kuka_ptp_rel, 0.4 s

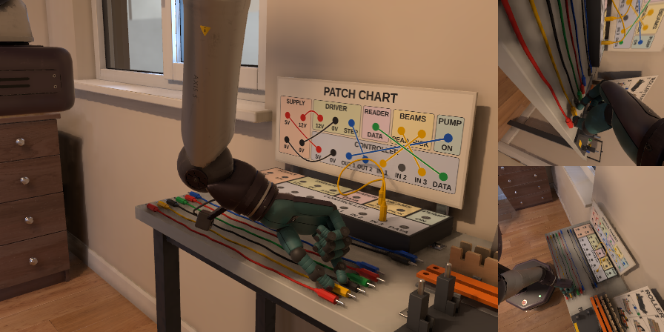R joints 63 79 18 113 -3 -66 -83, 386 -334 22, 1 -73 -68, 100 1 0, 5, tips 15 32 124, 16 61 126, 6 44 74, -10 40 66, -22 38 59. Torso joints 777. Base. Camera -98 -701 332, 64 73 -25, 75 -66 1

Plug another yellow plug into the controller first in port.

PTP_REL {A1 -0.33, A2 1.25, A3 -0.41, A4 -1.11, A5 -0.33, A6 -0.20, A7 0.32}
GRIP(5.1)
